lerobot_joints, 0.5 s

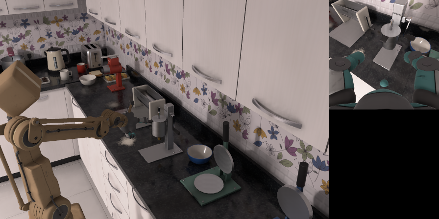R joints -27 -4 114 4 34 115, 523 266 274, 72 42 -56, 19 -89 -42, 90, tips 0 -56 119, 48 28 119, -48 28 119. Torso joints 94. Camera -10 -1034 1098, 42 78 -47, 88 -48 -1
{"j1.pos": -27.4, "j2.pos": -4.2, "j3.pos": 114.0, "j4.pos": 4.2, "j5.pos": 34.1, "j6.pos": 115.2, "grip.pos": 68, "thumb_x.pos": 0.0, "thumb_y.pos": -55.5, "thumb_z.pos": 119.5, "index_x.pos": 48.3, "index_y.pos": 27.9, "index_z.pos": 119.4, "middle_x.pos": -47.9, "middle_y.pos": 27.7, "middle_z.pos": 119.4, "t1.pos": 93.9}

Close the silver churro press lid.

{"done": true}
